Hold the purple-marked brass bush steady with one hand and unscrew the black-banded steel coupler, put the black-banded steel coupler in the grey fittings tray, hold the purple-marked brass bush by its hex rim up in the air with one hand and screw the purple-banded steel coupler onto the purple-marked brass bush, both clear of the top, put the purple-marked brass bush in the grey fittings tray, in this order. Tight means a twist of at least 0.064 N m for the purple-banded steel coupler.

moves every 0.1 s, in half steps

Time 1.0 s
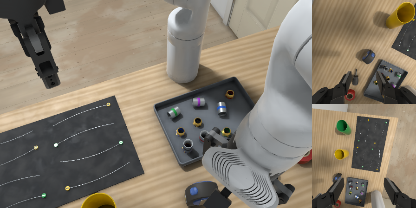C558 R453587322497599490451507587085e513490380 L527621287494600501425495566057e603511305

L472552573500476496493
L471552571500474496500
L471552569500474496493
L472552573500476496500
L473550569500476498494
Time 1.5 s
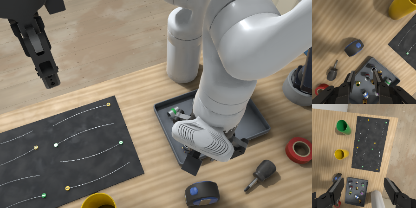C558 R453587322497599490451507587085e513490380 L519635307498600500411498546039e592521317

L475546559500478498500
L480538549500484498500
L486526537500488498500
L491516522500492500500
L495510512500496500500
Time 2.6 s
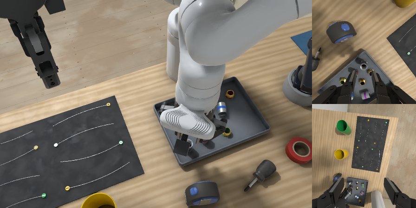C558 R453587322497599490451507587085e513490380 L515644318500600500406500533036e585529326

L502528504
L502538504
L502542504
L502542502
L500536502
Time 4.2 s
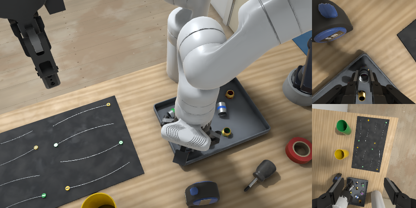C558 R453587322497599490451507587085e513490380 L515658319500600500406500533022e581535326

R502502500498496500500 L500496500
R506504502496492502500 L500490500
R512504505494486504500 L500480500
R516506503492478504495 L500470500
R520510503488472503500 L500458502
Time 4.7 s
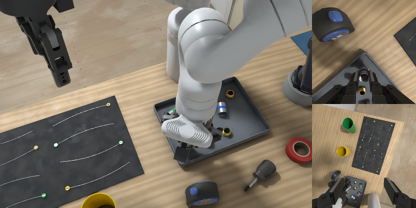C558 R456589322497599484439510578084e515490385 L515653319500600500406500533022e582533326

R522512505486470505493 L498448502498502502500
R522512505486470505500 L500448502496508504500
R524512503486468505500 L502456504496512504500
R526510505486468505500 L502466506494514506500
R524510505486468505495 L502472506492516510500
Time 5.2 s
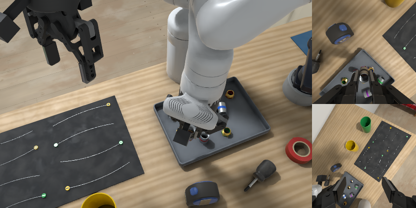C558 R462592323498596472419515557079e520491395 L515642320496600497409498541022e588526328

R522512505486468505500 L504476508490518510500
R524512505486470505500 L502476506490518510500
R524510505486470505500 L502476508490518510500
R522510505488470505495 L502476508492518510500
R524512505488470503500 L504476508492518510500
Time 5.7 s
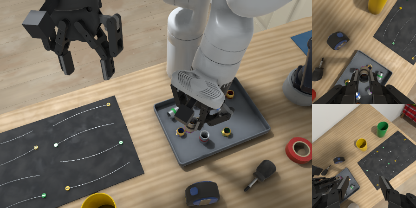C558 R469595325505591459404516525069e522492403 L516634322484598489419494558022e597518332

R524512505486470503500 L504476506489518512500e533476520
R522510505486470505500 L502476508489518512500e533478520
R522510505488472505496 L502476508492518510500e531478514
R522510505488472503500 L504476506492518510500
R522510503488470503500 L504476508490518510500
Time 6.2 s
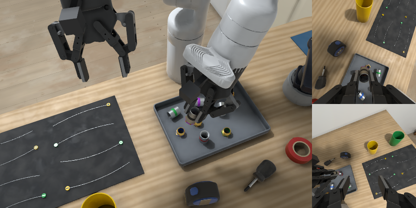C558 R476598326514586450401513494064e520493408 L517628324472595484432492573022e606512336

R524512505488470505500 L502478508490518510500
R522510505488472505495 L502476508492518510500
R522510505488472503500 L502476506492518510500
R522510505488470503500 L504476508490518510500
R524512507488470505500 L504478508490518510500
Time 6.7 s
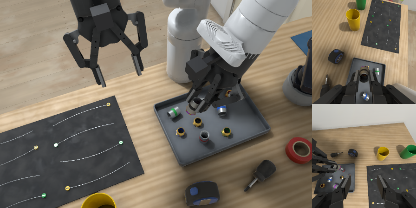C558 R482602328525580446407505465059e515494409 L517621327460590481446494584022e614507338

R524512505488470505496 L502476510491518512500
R524512505488468505500 L502476508491518512500
R524512507488468505497 L502476508490518510500
R524512507488468505500 L502476508490518510500
R524512505488468503500 L504476508492518510500
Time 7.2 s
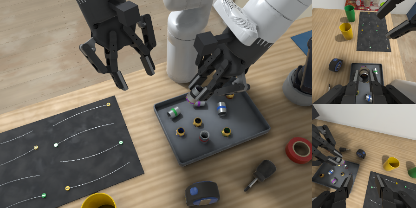C558 R489605329538575446422494438052e506495412 L518614329448583482463497593022e623502339

R524512505486468503500 L502476506492518510500
R524512507488468505495 L502476508490518510500
R524512507488470507500 L504476510490518510500
R524512505488468505500 L504476508492518510500
R524512507488468505500 L502476508491518512500
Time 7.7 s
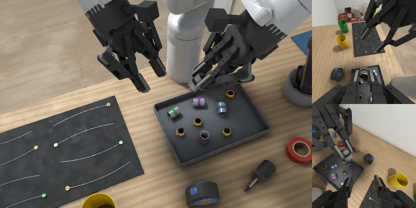C558 R496609331551570450445482418047e489501421 L519608331438577485480503598022e630499338

R524510507488468505495 L502478508491518512500
R524510507488468505500 L504476510492518510500
R522512507488470505500e452524508 L504478508490518510500
R522510505488472505500e458520502 L500478508490518510500
R520508505490476506500 L498482506492516508500
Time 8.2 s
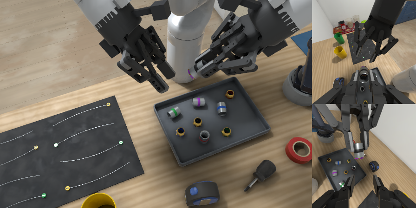C558 R502611333561567457472468410042e474509425 L519601334428569490497511599022e637497339

R512506505494484504500 L492492504494512508500
R508504502496490502497 L484504503496510506500
L476516501
R500500500500498500500 L472522495500502502500
L476520499
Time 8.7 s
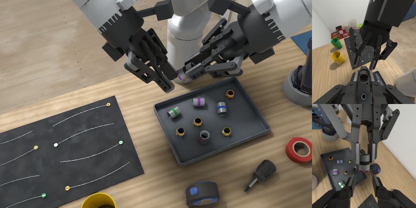C558 R503612333563566460479465409039e469511425 L514605334426566493503514599022e633499342

R500500500 L482514499
L488510497
L494506498
hold
L500500500
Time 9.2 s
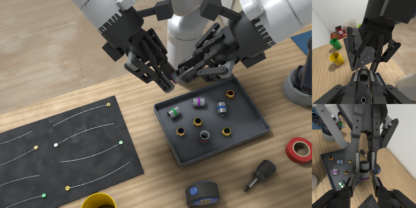C558 R503612333563566460478465409039e469512425 L511606333425566493503514599022e629501343

hold
hold
hold
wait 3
R500500500500500500461
hold
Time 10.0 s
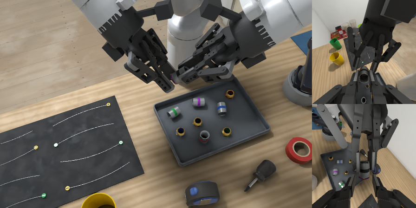C558 R503612333563566460478465409039e469511425 L511606333425566493503514599022e629501343

hold
hold
hold
hold
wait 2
L500500500498500500500
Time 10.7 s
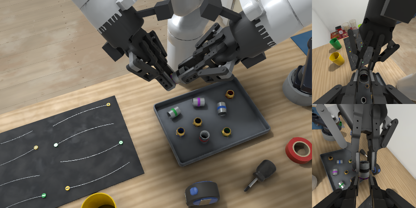C558 R503612333563566460478465409021e469512426 L511606333425566493503513599022e629501343

hold
hold
L500500500508492500500
L500500500520482501500
L500500498540464504500
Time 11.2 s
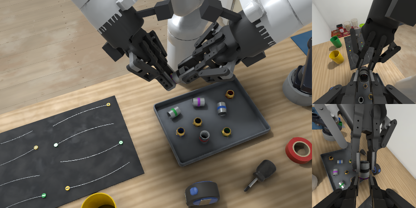C558 R503612333563566460479466409021e469511425 L511606334426566493496507600022e629501343

L500500498560448507500
L500500500566442507500
R500500500500500500500 L500498500566440505500
L500498500566440505500
L500498500566442507500
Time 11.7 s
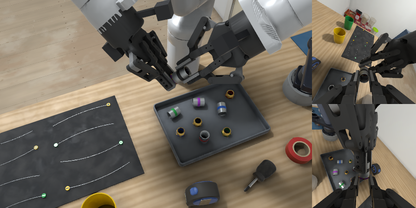C558 R503612333563566460478466409021e469511425 L511606333426567493448449569022e629501343

L500500500564442507500
L500498502564442507500
L500498500566442507500
L500498500566442507500
L500498500566442507500
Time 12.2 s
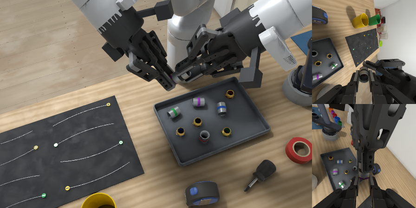C558 R503612333563567460479466409021e469511425 L511606333425566493434425490022e629501343

L500498500566442507500
L500498500566442507500
L500498500566442507500
L500498500564442507500
L500498500566442507500
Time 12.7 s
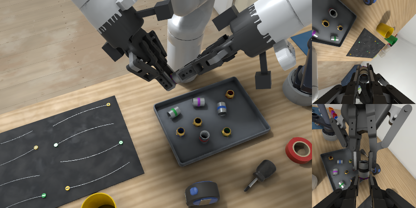C558 R503612333563567460479465409021e469511425 L511606333425566493467454417022e630501343

L500498500566440507500
L500498500566442507500
L500498500564442507500
L500498500566442507500
L500500500566442507500
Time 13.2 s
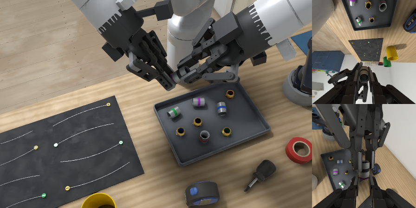C558 R503612333563566460479466409021e469511425 L511606333425566493524516404022e630501343

L500498500562446507510e500500500
L500498500538466504500
hold
L500500502502500500500
hold
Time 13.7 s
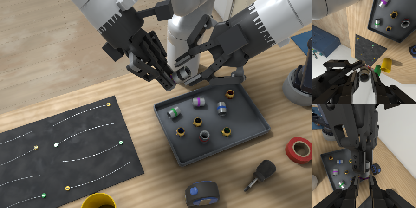C558 R503612333563567460478466409021e469511425 L511606334425566493546544423032e630501343

L500500498
hold
hold
L500500500
Le502502508
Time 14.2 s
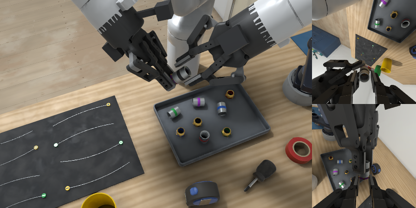C558 R503612333563567460478466409021e469511425 L511606333425566493546544423032e629500342

hold
hold
L500500500482516499500
L500500500464530496500
L500500500460534496500
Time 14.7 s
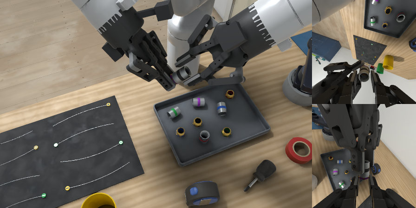C558 R503612333563567460478466409021e469511425 L511606333425566493537532413032e630501343

L500502502452542494500
L500500498438554493500
L500502500432562493500
L500500500430562495500
L500500498428562495500
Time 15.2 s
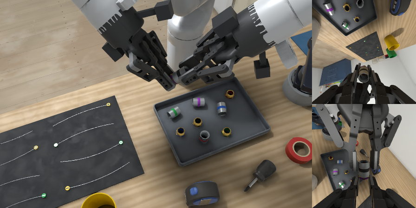C558 R503612333563567460478466409021e469511425 L511606333425566493487474404032e629501343

L500500502430562493500
L500500500430562493500
L500500502430562493500
L500500500430562493500
L500502500428562493500
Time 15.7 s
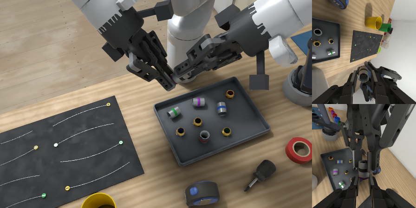C558 R503612333563567460478466409021e469511425 L511606334426566493439428466032e630501343

L500500498430562495500
L500500502430562493500
L498500498430562493500
L500502502430562493500
L500500498430562495500
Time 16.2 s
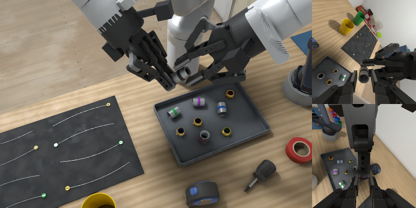C558 R503612333563567460478466409021e469511425 L511606333426567493441440555032e629501343

L500500504430564495500
L498498498430562495500
L500500500430562493500
L500500500430562493500
L500500500430562493500
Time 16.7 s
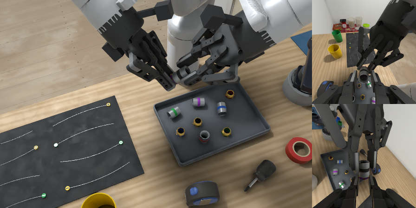C558 R503612333563567460478466409021e469511425 L511606333426566493491501600032e629501343

L500500500430562495500
L500500500430562495500
L500502500430562493500
L500500500430562493500
L500500498430562493500
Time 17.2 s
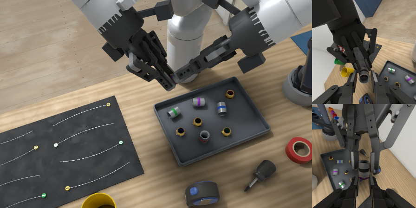C558 R503612333563567460478466409021e469511425 L511606333425566493548561564032e629501343

L500500500430562493500
L500500500430562493500
L500500502430562493500
L500500500446548495500
L500500500476522497500
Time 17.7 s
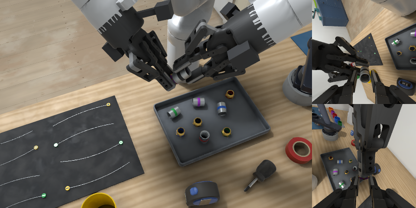C558 R503612333563567460478466409021e469511425 L511606333425566493566573483032e629501344

hold
hold
L502502500500500500468
hold
hold
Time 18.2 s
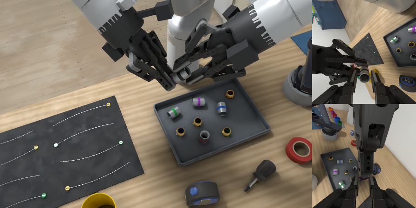C558 R503612333563567460478466409021e469511425 L511606333425566493566572480028e629501343

hold
hold
hold
L498500502518484503500
L498500500550456504500
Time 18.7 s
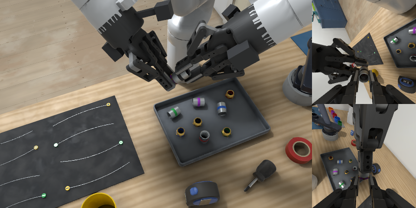C558 R503612333563567460478466409021e469511425 L511607333425566493567574488022e629501343

L500500500568440507500
L500500500574436508500
L498500502574434508500
L498498500574434508500
L498500500574436510500
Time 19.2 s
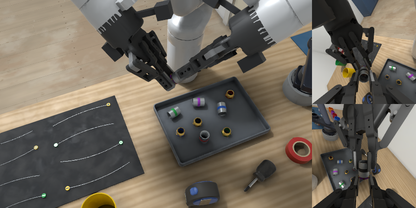C558 R503612333563567460478466409021e469511425 L511606333426567493542554573022e629501342

L500500500574436510500
L500500502572434507500
L498498500574434508500
L498500500574436508500
L498500500574436508500
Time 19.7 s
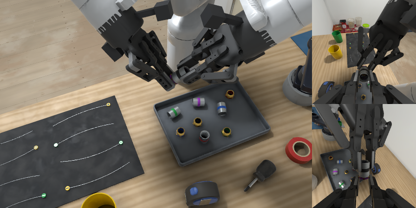C558 R503612333563567460478466409021e470511425 L511606333426566493480488597022e629501343

L500500500572436507500
L500500500572436507500
L498500500574434508500
L498500500574434508500
L500500500574436508500
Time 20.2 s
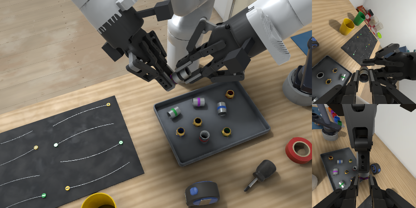C558 R503612333563567460478466409021e470511425 L511606333426566493436432536022e630501344

L500500500574436508500
L500500500574434508500
L498500500572436507500
L498500498572436507500
L500500498574434508500
